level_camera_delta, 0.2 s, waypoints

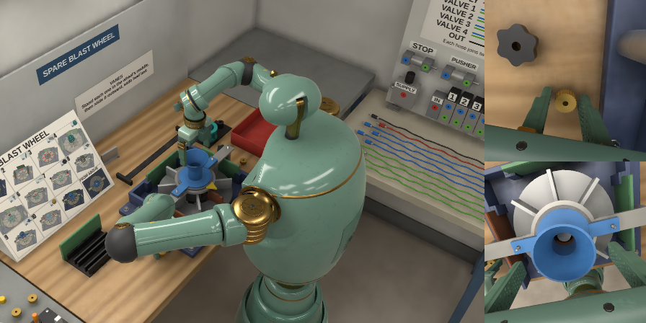R -88 1237 1348, 0 100 0, 57 0 82, 107. L -177 1440 1104, 0 100 0, 76 0 65, 35. Base. Camera 1438, 3 69 73, 100 -5 0

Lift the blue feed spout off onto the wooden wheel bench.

R500502499500500500500 L500500500 B500500500
